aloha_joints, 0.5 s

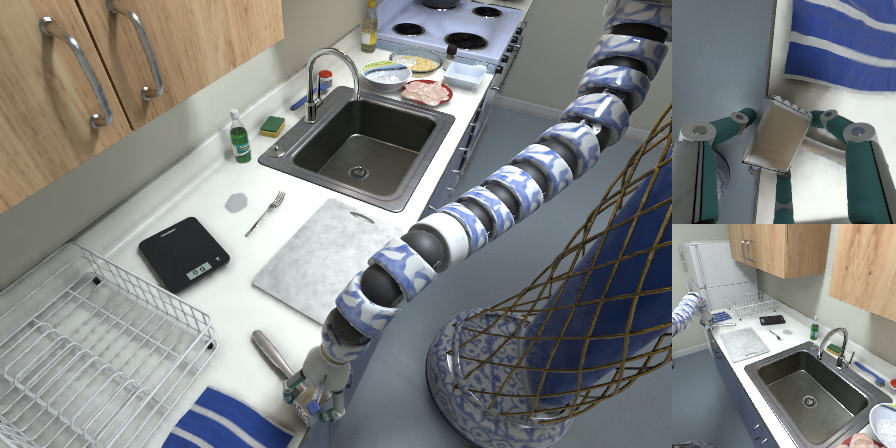R joints -70 20 12 9 9 -26 88, 665 495 888, 27 25 -93, 78 -63 6, 63, tips 0 -43 147, 32 19 147, -33 19 147. Torso joints 661. Camera 578 745 1677, 12 -67 -73, -98 -19 2
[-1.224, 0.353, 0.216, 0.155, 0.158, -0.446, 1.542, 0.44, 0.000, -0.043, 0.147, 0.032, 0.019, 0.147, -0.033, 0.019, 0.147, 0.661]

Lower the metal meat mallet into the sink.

[-1.224, 0.353, 0.216, 0.155, 0.158, -0.446, 1.542, 0.30, 0.000, -0.033, 0.144, 0.017, 0.007, 0.142, -0.017, 0.010, 0.144, 0.661]
